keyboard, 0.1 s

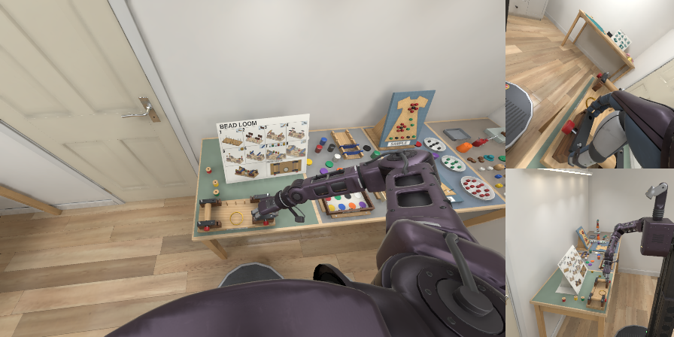R 50 659 229, -2 100 1, -99 -2 -10, 66, tips 13 0 105, 20 79 105, 5 79 105, -9 36 47, -18 35 43. Base. Head -8 55. Camera 747, 0 82 57, 100 0 0

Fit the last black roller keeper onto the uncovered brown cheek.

> f3 x14
